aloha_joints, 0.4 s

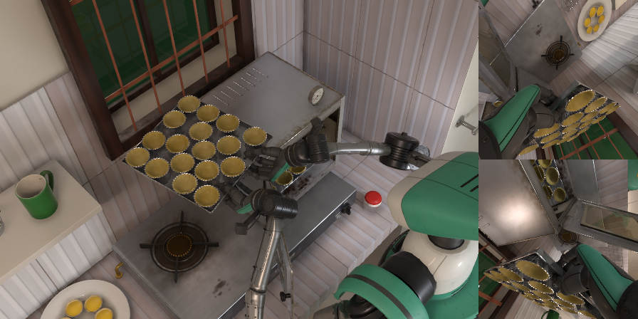R joints 66 14 -53 107 -147 85 39, 543 75 1341, 88 47 1, 2 -2 -100, 0, tips 15 42 122, 21 52 124, 2 52 125, -13 53 122, -28 53 109. L joints 46 44 -29 132 -150 93 44, 516 196 1353, 99 -4 10, -10 -2 99, 0, tips 17 -57 118, 21 -69 125, 4 -69 125, -13 -69 121, -27 -68 109. Torso joints 444. Camera -191 694 2464, 50 -40 -76, -69 -72 -8
[0.801, 0.771, -0.501, 2.297, -2.613, 1.628, 0.768, 0.00, 0.017, -0.057, 0.118, 0.021, -0.069, 0.125, 0.004, -0.069, 0.125, -0.013, -0.069, 0.121, -0.027, -0.068, 0.109, 1.151, 0.248, -0.932, 1.860, -2.570, 1.490, 0.685, 0.00, 0.015, 0.042, 0.122, 0.021, 0.052, 0.124, 0.002, 0.052, 0.125, -0.013, 0.053, 0.122, -0.028, 0.053, 0.109, 0.444]

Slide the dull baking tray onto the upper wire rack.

[0.792, 0.775, -0.501, 2.302, -2.624, 1.615, 0.772, 0.03, 0.017, -0.054, 0.118, 0.021, -0.072, 0.125, 0.004, -0.073, 0.125, -0.013, -0.072, 0.121, -0.027, -0.072, 0.109, 1.143, 0.252, -0.926, 1.869, -2.573, 1.476, 0.692, 0.00, 0.018, 0.072, 0.105, 0.019, 0.032, 0.114, 0.005, 0.038, 0.117, -0.011, 0.044, 0.117, -0.026, 0.049, 0.108, 0.444]
